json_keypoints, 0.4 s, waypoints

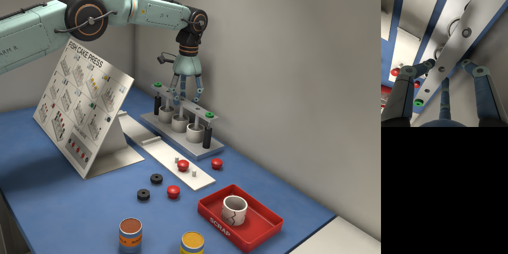R 679 5 134, -1 -1 -100, 100 0 -1, 45, tips 0 -30 150, 26 17 150, -26 18 150. Base. Camera -19 -799 595, 60 65 -47, 76 -64 9
{"arm": {"points": [680.5, 5.8, 254.1, 646.1, 4.9, 134.6, 711.3, 4.9, 133.7], "thumb": [0.0, -29.7, 150.4], "index": [25.6, 17.5, 149.8], "middle": [-25.8, 17.5, 150.4]}, "base": [0.0, 0.0, 0.000]}

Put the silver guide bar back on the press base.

{"arm": {"points": [683.2, 6.1, 246.3, 656.5, 5.2, 126.7, 706.4, 5.1, 125.9], "thumb": [0.0, -17.6, 147.2], "index": [23.0, 10.2, 148.5], "middle": [-22.4, 9.3, 148.8]}, "base": [0.0, -0.1, 0.000]}
